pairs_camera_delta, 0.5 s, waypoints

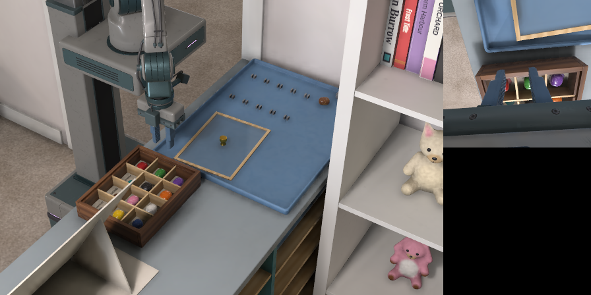R -147 -18 1859, 1 76 65, 84 35 -42, 32. Base. Camera 1291, 0 -76 -65

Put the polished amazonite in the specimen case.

position x=+186 y=-56 z=+60 rotation rx=+2.5 ry=+3.8 rz=+1.2 | base forward=+0 left=+0 turn_left=+0.0
